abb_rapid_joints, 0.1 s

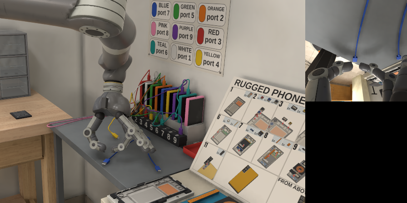R joints 66 92 65 104 121 -109 -33, 449 -190 34, -35 -21 -91, 33 -94 9, 15, tips 0 -20 158, 30 125 157, 0 18 160, -30 124 157. Torso joints 916. Base. Camera -263 -810 473, 80 53 -29, 56 -83 4
MoveAbsJ [65.7,91.9,64.6,104.4,120.6,-109.3,-33.2], vmax, fine, tool0;
g_MoveTo 15.0;
Set_thumb [0.0,-20.5,158.3];
Set_index [30.3,125.0,156.6];
Set_middle [0.0,17.8,160.1];
Set_ring [-30.3,124.4,157.0];
Set_torso [915.5];
Set_base [0.0,0.0,0.0];

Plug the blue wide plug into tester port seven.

MoveAbsJ [66.2,93.1,64.0,103.7,119.0,-107.6,-32.8], vmax, fine, tool0;
g_MoveTo 15.1;
Set_thumb [0.0,-19.8,158.5];
Set_index [30.3,125.3,156.9];
Set_middle [0.0,17.0,159.9];
Set_ring [-30.3,125.2,156.1];
